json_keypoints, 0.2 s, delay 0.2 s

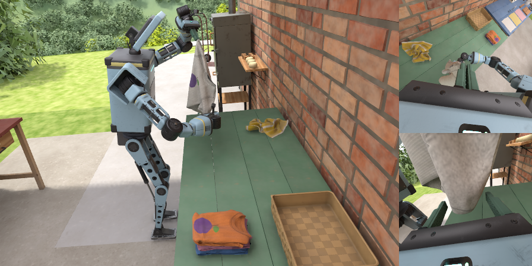R 413 -19 957, -22 97 -11, 98 22 0, 90. L 393 32 1431, 32 -64 -70, -81 -57 15, 3. Base. Camera 380 -1815 1717, -1 89 -45, 100 -3 -9
{"right": {"points": [438.9, -134.8, 970.3, 358.9, -30.7, 957.1, 466.2, -6.4, 957.0]}, "left": {"points": [354.5, 108.6, 1514.3, 383.6, 25.1, 1432.3, 402.1, 38.1, 1428.8]}, "base": [0.0, 0.0, 0.000]}

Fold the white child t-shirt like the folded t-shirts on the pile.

{"right": {"points": [436.9, -124.9, 971.2, 356.9, -20.8, 958.0, 464.2, 3.6, 957.9]}, "left": {"points": [354.4, 108.6, 1514.4, 382.7, 24.5, 1432.6, 402.9, 38.7, 1428.8]}, "base": [0.1, 0.2, 0.000]}
